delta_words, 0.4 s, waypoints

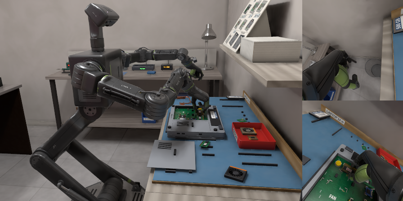R 237 438 1171, 3 99 14, 99 -1 -11, 10, tips 15 29 125, 15 64 125, 6 44 74, -10 40 66, -21 39 59. L 292 401 1633, 0 100 0, -86 0 -52, 27, tips 16 -17 107, 17 -76 108, 6 -43 74, -10 -40 66, -21 -39 59. Base. Camera 485, -1 31 95, 100 3 0

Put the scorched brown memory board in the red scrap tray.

R left 1 down 5 tipaway 0 close 3t500501500i501495500m500500499r500500500l500500500 L right 0t500500500i500500500m500500500r500500500l500500499 B500500500
